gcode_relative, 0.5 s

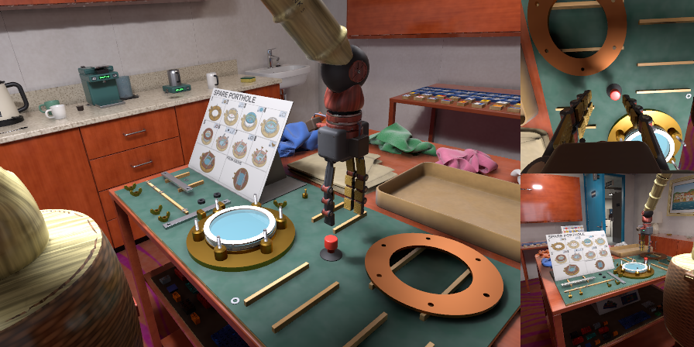R 605 -167 120, 0 0 -100, -100 0 0, 63. Base. Camera 109 -586 487, 53 75 -40, 79 -61 -8

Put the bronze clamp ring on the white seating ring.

G91 G1 X88.0 Y-90.2 Z-14.2
